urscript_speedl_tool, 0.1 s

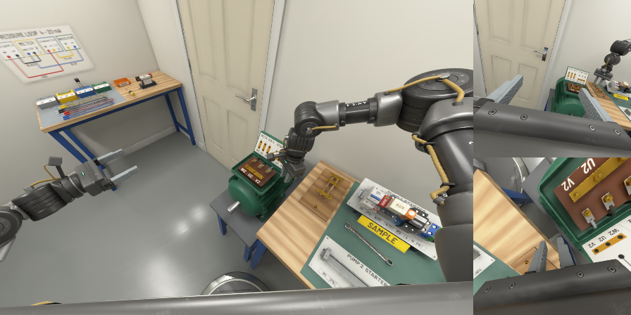R 204 544 387, 0 100 0, -32 0 95, 21. L -366 395 346, 68 7 73, 74 -5 -67, 110. Camera 657, 0 74 68, 100 0 0

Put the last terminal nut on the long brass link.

speedl(in_tool([-0.117, -0.211, 0.000, -0.05, -0.03, -1.26]), a=5) # right
rq_move(206) # right
speedl(in_tool([0.000, 0.000, 0.000, 0.00, 0.00, 0.00]), a=5) # left
rq_move(0) # left
